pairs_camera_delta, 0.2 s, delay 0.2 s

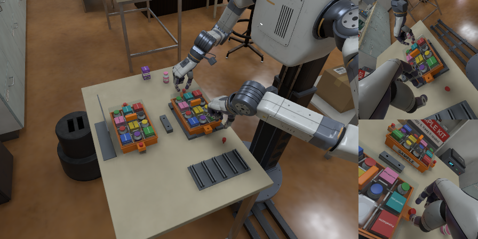R 16 -142 1085, 0 69 72, -92 29 -28, 13, tips 15 27 124, 15 67 125, 7 44 73, -10 41 65, -22 40 58. L 149 6 836, -1 69 72, 43 66 -62, 26, tips 15 -26 124, 24 -67 125, 6 -67 125, -10 -40 66, -22 -39 60. Base. Camera 761, 0 -69 -72

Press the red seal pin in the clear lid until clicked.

R: position x=-12 y=+8 z=+1 rotation rx=-0.1 ry=+0.0 rz=+0.0 grip=-1 thumb thumb_x=+0 thumb_y=+0 thumb_z=+0 index index_x=+0 index_y=+0 index_z=+0 middle middle_x=+0 middle_y=+0 middle_z=+1 ring ring_x=+0 ring_y=+0 ring_z=+1 little little_x=+1 little_y=-1 little_z=+2 | L: position x=+0 y=+0 z=+0 grip=+1 thumb thumb_x=+0 thumb_y=+1 thumb_z=+0 index index_x=+0 index_y=+0 index_z=+0 middle middle_x=+0 middle_y=+0 middle_z=+0 little little_x=+0 little_y=+0 little_z=+0 | base forward=+0 left=+0 turn_left=+0.0
